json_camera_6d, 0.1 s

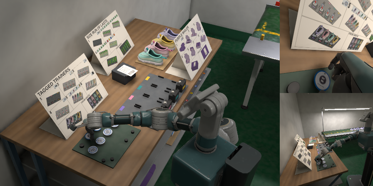R -267 220 1693, -1 76 65, -38 -60 70, 35, tips 15 12 111, 15 81 112, 6 43 74, -10 41 66, -22 39 60. Base. Camera 2115, 0 -76 -65
{"arm": {"position": [-0.267, 0.220, 1.693], "rotation": [-0.926, 0.240, -0.292, -0.378, -0.602, 0.704], "gripper": 0.035, "thumb": [0.015, 0.012, 0.111], "index": [0.015, 0.081, 0.112], "middle": [0.006, 0.043, 0.074], "ring": [-0.010, 0.041, 0.066], "little": [-0.022, 0.039, 0.060]}, "base": [0.000, 0.000, 0.000]}

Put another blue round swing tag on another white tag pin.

{"arm": {"position": [-0.267, 0.231, 1.703], "rotation": [-0.926, 0.239, -0.292, -0.377, -0.602, 0.703], "gripper": 0.035, "thumb": [0.015, 0.013, 0.111], "index": [0.015, 0.081, 0.112], "middle": [0.006, 0.043, 0.074], "ring": [-0.010, 0.041, 0.066], "little": [-0.021, 0.039, 0.059]}, "base": [0.000, 0.000, 0.000]}
